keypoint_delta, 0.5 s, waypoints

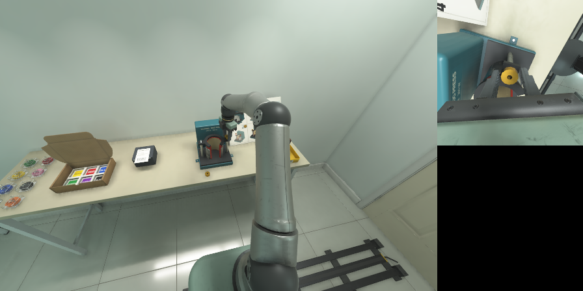R 50 565 684, 0 100 1, 55 1 -84, 38. Base. Head -11 43. Camera 742, 0 68 73, 100 0 0

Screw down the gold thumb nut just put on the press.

R499500500475501447527500554 B500500500
